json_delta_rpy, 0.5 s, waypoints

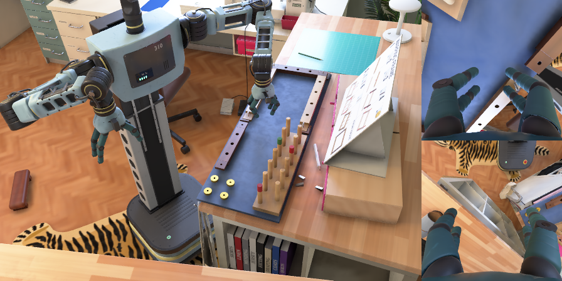R 401 -301 1218, 0 0 -100, 0 100 0, 112, tips 19 -66 131, 19 66 131, -19 66 131, -19 -66 131. L 380 306 985, 0 2 -100, -50 -87 -2, 43, tips 19 30 131, 19 -29 131, -19 -30 131, -19 29 131. Base. Camera 1314 -574 2049, -61 40 -69, 62 78 -9

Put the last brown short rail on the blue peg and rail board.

{"right": {"position": {"x": 0.1, "y": -1.3, "z": -0.5}, "rotation": {"roll": 0.1, "pitch": 0.0, "yaw": 0.0}, "thumb": {"thumb_x": 0.0, "thumb_y": 0.1, "thumb_z": 0.0}, "index": {"index_x": 0.0, "index_y": -0.1, "index_z": 0.0}, "middle": {"middle_x": 0.0, "middle_y": -0.1, "middle_z": 0.0}, "ring": {"ring_x": 0.0, "ring_y": 0.1, "ring_z": 0.0}}, "left": {"position": {"x": 31.9, "y": -193.2, "z": 0.3}, "rotation": {"roll": -0.7, "pitch": 0.2, "yaw": -31.1}, "thumb": {"thumb_x": 0.0, "thumb_y": -0.3, "thumb_z": 0.1}, "index": {"index_x": 0.0, "index_y": -0.3, "index_z": 0.0}, "middle": {"middle_x": 0.0, "middle_y": -0.3, "middle_z": 0.0}, "ring": {"ring_x": 0.0, "ring_y": 0.1, "ring_z": 0.0}}, "base": {"forward": -0.1, "left": 0.0, "turn_left": 0.0}}
